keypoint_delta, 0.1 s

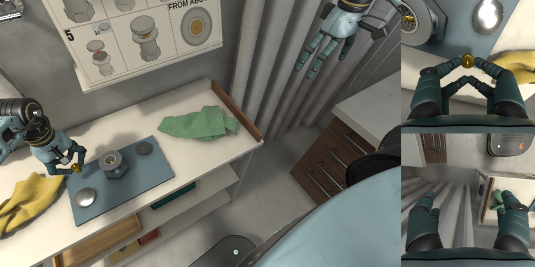R 317 344 472, 0 100 0, -82 0 -58, 112, tips 19 -66 131, 19 66 131, -19 66 131, -19 -66 131. L -376 553 281, -1 100 1, -65 0 -76, 18, tips 19 16 130, 19 -18 130, -19 -5 127, -19 5 127. Base. Camera 630, 0 82 57, 100 0 0

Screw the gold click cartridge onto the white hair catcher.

R500500500501500500501500500 L534468507512501511491501490t500481492i500529486m500516491r500485491 B500500500
